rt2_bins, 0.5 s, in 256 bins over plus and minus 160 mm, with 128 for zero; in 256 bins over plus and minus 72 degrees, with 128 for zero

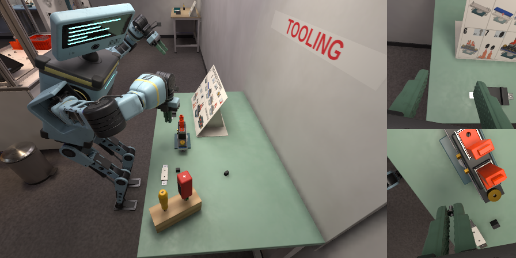R 465 -189 1033, 0 -1 -100, 96 -28 0, 8. L 426 350 1187, 65 -10 -76, -14 -99 0, 58. Base. Camera 544 -894 1590, 5 75 -66, 100 -5 1

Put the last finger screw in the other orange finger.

0 172 175 138 128 128 154 255 128 128 128 128 128 128 121 128 128 128
